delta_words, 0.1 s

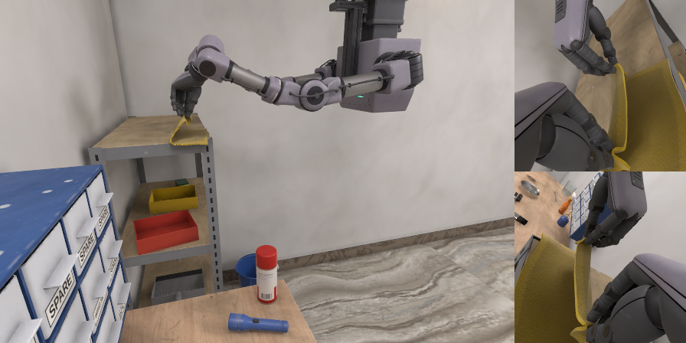R -272 108 1091, -20 98 -5, -20 -9 -98, 1, tips 13 35 125, 21 52 125, 5 51 127, -11 47 122, -28 48 110. L -235 108 948, -24 97 -6, 65 12 -75, 0, tips 14 -37 125, 21 -52 126, 5 -52 126, -11 -47 122, -28 -48 109. Base. Camera 1492, -1 31 95, 100 2 0

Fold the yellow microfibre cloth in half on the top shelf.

R right 3 down 2 cw 1 tipright 1 close 1t503520493i499493497m500493497r500500500l500500500 L right 1 down 2 near 1 cw 1 tipright 1 open 1t503480493i499511496m500506497r500500500l500500500 B500500500
